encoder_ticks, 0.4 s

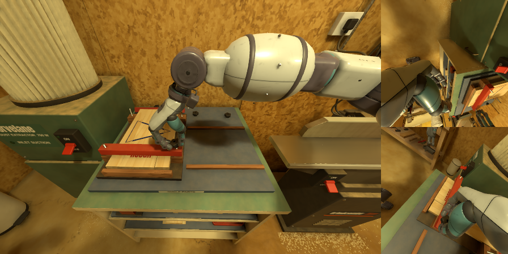R joints 132 32 -89 118 98 -69 -3, 565 57 923, 0 -26 -97, 2 97 -26, 24, tips 21 36 153, 30 78 154, 5 84 155. L joints 109 140 -97 130 147 -60 83, 297 474 912, 51 -86 0, 0 0 100, 45, tips 21 -25 153, 30 -90 154, 6 -90 155. Torso joints 295. Base. Head 0 40. Camera 259 0 1254, 77 0 -64, 0 -100 0
3552,2414,1035,3388,3167,1259,2012,24,21,36,153,30,78,154,5,84,155,3284,3636,941,3532,3720,1361,2995,45,21,-25,153,30,-90,154,6,-90,155,295,0,0,2048,2047,2504

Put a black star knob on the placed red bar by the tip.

3517,2464,1061,3418,3157,1319,1988,9,23,65,143,29,65,148,7,69,148,3284,3637,942,3533,3720,1361,2996,45,22,-25,153,30,-91,155,6,-91,154,295,0,0,2048,2047,2504
